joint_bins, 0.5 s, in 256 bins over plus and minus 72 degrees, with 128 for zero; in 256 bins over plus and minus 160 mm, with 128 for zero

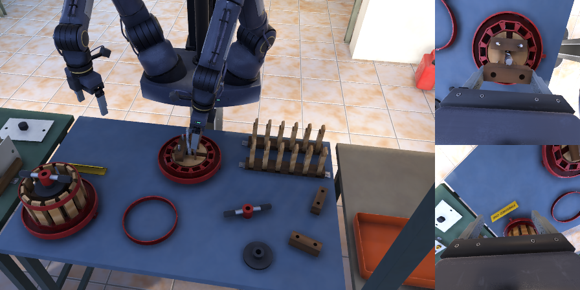R joints -18 13 -31 109 -16 58 31, 393 -310 247, -1 0 -100, 56 83 0, 100. L joints -44 44 -26 109 14 37 97, 403 14 142, -2 -16 -99, -99 10 0, 87. Torso joints 570. Base. Camera 1242 119 931, -71 -3 -70, -5 100 0

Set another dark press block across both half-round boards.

128 128 128 128 128 128 128 233 129 130 129 128 129 125 127 180 128 128 128 128
